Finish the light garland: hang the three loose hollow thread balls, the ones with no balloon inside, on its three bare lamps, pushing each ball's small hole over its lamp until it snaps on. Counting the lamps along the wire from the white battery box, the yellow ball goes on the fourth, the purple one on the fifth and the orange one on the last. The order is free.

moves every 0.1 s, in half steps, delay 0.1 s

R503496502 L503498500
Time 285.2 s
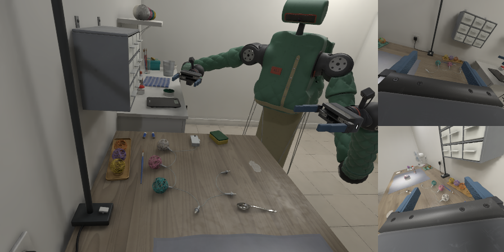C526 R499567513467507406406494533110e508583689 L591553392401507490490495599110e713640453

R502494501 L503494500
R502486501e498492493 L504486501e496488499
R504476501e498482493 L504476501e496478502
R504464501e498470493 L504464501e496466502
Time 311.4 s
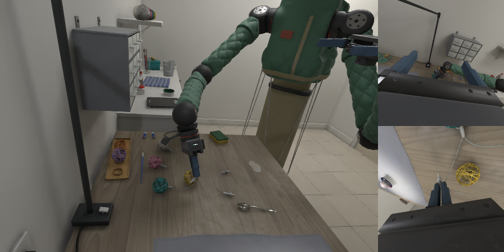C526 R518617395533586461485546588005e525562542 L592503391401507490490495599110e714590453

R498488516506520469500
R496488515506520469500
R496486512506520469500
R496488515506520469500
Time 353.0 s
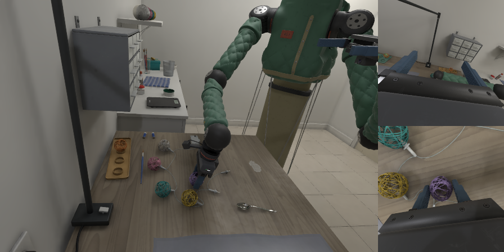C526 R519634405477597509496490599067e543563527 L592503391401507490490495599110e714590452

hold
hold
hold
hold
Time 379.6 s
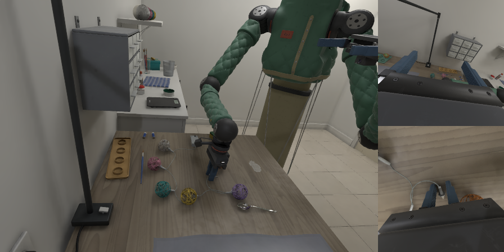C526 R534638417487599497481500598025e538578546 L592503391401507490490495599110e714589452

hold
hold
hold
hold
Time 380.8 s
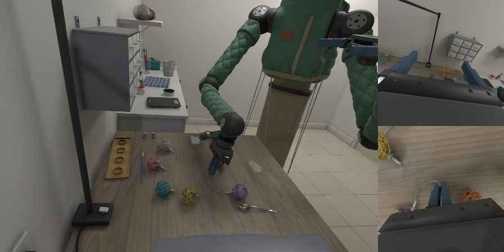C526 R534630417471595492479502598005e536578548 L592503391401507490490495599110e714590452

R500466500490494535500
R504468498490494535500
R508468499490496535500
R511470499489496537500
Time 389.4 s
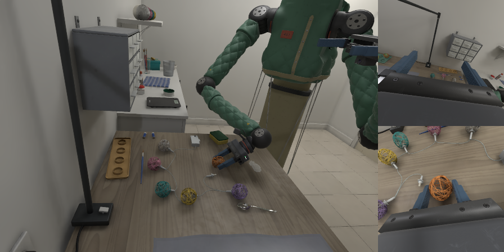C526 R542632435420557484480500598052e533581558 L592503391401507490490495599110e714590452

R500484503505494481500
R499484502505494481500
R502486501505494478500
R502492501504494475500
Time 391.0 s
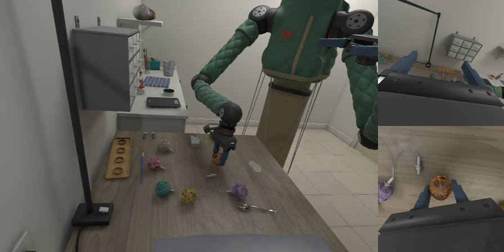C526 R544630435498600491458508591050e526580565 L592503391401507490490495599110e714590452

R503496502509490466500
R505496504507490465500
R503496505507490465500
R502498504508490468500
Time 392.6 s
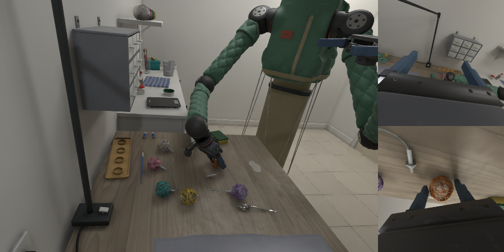C526 R545634435555583509452522585072e532579557 L592503391401507490490495599110e714590452

hold
hold
hold
hold
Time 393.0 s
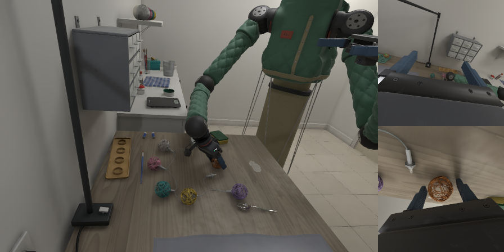C526 R545634436555583510452522585072e532579556 L592503391401507490490495599110e714590452

hold
hold
R500496503
hold
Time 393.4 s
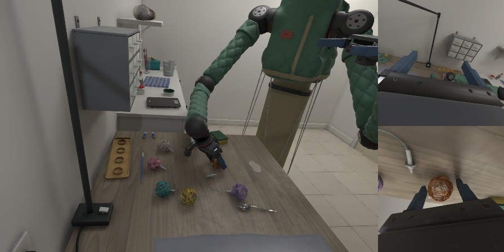C526 R545634436555583510452522585072e532579556 L592503391401507490490495599110e714590452

hold
hold
hold
hold
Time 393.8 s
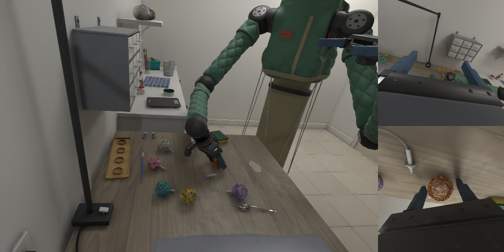C526 R545634436555583510452522585072e532579556 L592503391401507490490495599110e714590452

R496488502497502510500
R490478500494506523500
R489470501491508531500
R490470503491508534500
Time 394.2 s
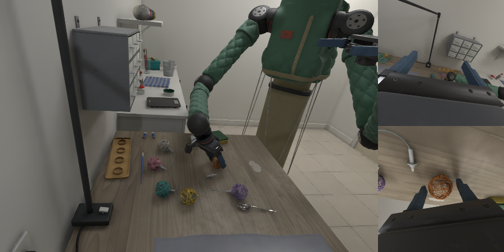C526 R544631435545589506452519586072e529579560 L592503391401507490490495599110e714590452

R495476503491510534500
R502480501491510534500
R505484504490508535500
R506486505490508535500
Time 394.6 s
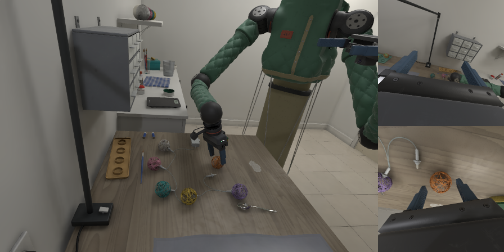C526 R543627435521598497454513588072e525578564 L592503391401507490490495599110e714590452

R506486505491510534500
R506486505491510534500
R506486505490508535500
R506488505490508535500
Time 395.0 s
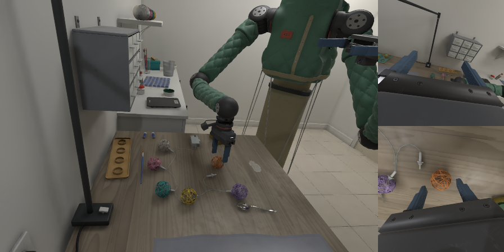C526 R545624436494599489457507590072e523578566 L592503391401507490490495599110e714590452

R509492505491510534500
R512496504491510534500
R512500504490508535500
R510500503490508535500
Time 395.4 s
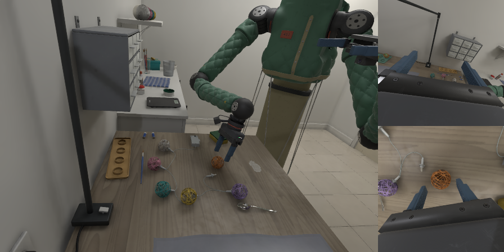C526 R547623436468593484462503593072e524578565 L592503391401507490490495599110e714590452

R512502504491510537500
R513500506491510537500
R513500506491510534500
R513500503491508534500
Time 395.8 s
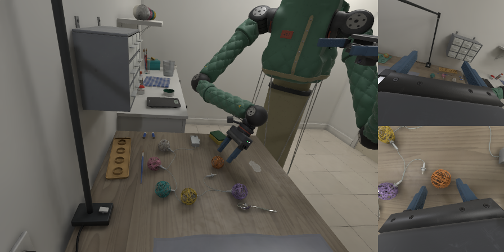C526 R549624437443580481468500595072e527579562 L592503391401507490490495599110e714590452

R512502504490508535500
R512500504490510535497
R512498504492508529500
R510498503494506523500
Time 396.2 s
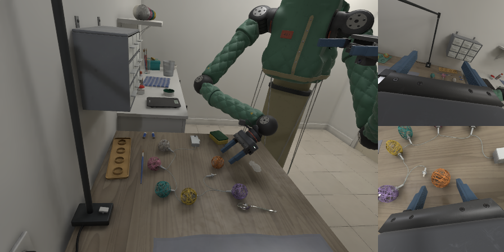C526 R552625437424561480475500597069e532579557 L592503391401507490490495599110e714590452

R503498502497504513500
hold
R499496504
hold
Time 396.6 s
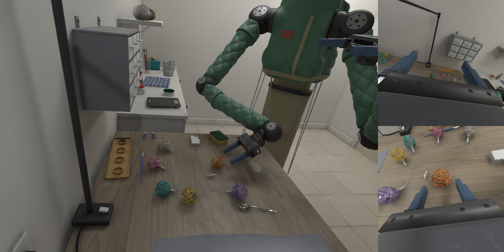C526 R553625437418555481477500597069e533580555 L592503391401507490490495599110e714590452

hold
hold
R484508500496498502496
R468520498495496503500
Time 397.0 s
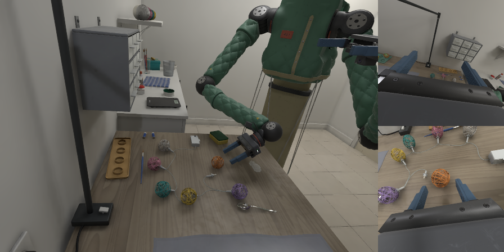C526 R552625437418554480476501597069e532580556 L592503391401507490490495599110e714590452

R461524497
R464520494
R464520494
R468516495
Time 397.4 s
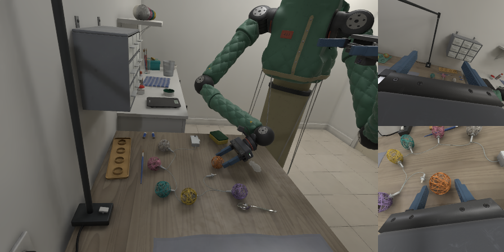C526 R544631436418553478475501597065e531579558 L592503391401507490490495599110e714590452

R480508497
hold
hold
R500496503500498500483
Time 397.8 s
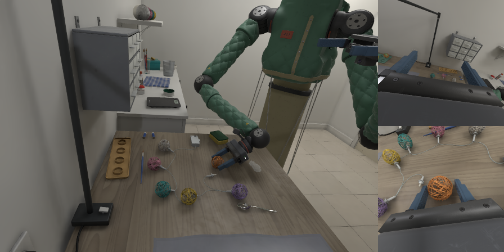C526 R541632435418553478475501597065e530579558 L592503391401507490490495599110e714590452

R500498503
hold
hold
hold
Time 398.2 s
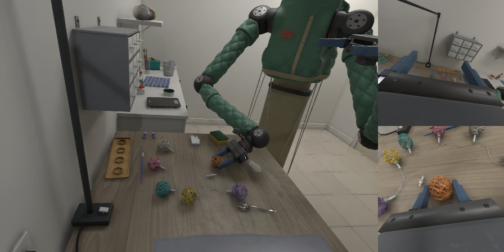C526 R541633435418553478474501597052e530579558 L592503391401507490490495599110e714590452

hold
R500494503
R506480505
R513464506
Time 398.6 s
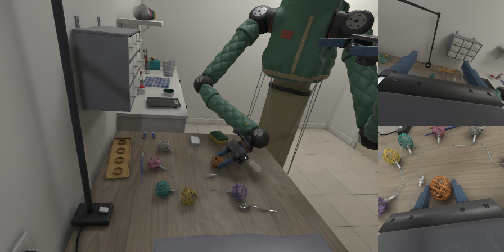C526 R542631435418553478474501597049e530579558 L592503391401507490490495599110e714590452

R516458505
R513460506
R508474506
R502490504
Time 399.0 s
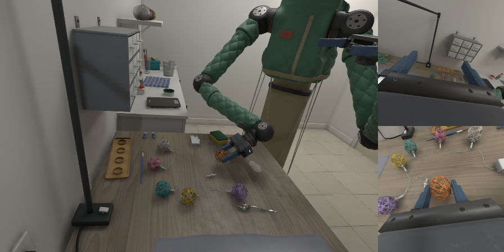C526 R544624436418553478474501597049e528577558 L592503391401507490490495599110e714590452

hold
hold
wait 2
R507494485500500487500
R512492469501500476500
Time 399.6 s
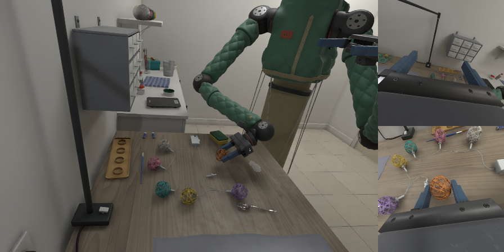C526 R545624436419554478474501597049e529578557 L592503391401507490490495599110e714590452

R514492463503500467500
R513496467504500463500
R511496476503500461500
R508496483503500461500
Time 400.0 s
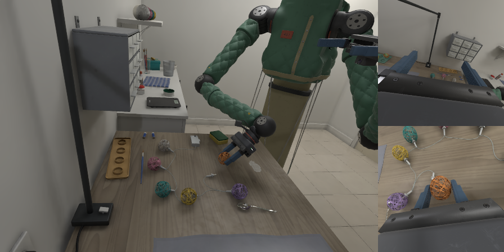C526 R548623427435573480476505597049e532578554 L592503391401507490490495599110e714590452

R507498488503500461500
R506498489504500463500
R505500491504498463500
R505500494504500463500
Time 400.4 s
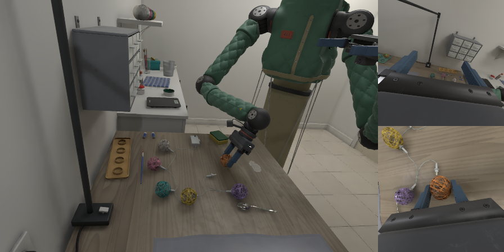C526 R549623424459589482478509597049e533579555 L592503391401507490490495599110e714589452

R506500492504500460500
R506498492503500461500
R506496492503500461500
R506496492504498463500
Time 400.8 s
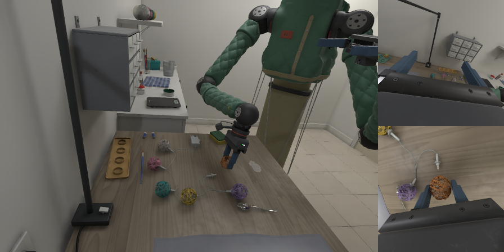C526 R550624422486598485481512597049e535581555 L592503391401507490490495599110e714590452

R506498492504498463500
R506498492503500461500
R506498492503500461500
R506500492504500463500
